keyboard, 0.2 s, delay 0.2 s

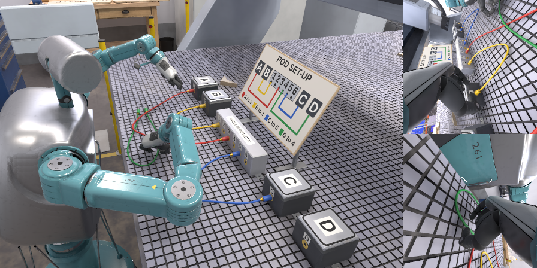R -156 665 866, 7 88 47, -99 -1 16, 15, tips 17 26 106, 17 68 108, 6 43 74. L -99 549 1180, 38 88 30, -62 0 78, 14, tips 17 -27 106, 17 -68 108, 7 -43 74. Base. Camera 677, 1 56 83, 100 -1 0

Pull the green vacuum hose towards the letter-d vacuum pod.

R> f2 x1
